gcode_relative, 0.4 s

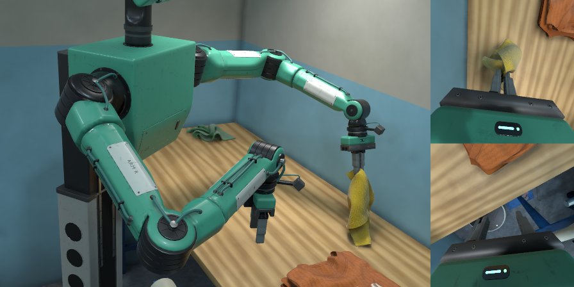R 461 -52 1019, 0 -1 -100, 55 -84 1, 62. L 624 490 1019, 23 -20 -95, -66 -75 0, 7. Base. Camera 798 -1107 1696, -38 85 -37, 90 43 6

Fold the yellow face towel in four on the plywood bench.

T2 G91 G1 X-21.8 Y-24.1 Z67.8 A1.2 B1.2 C1.4 S4.7
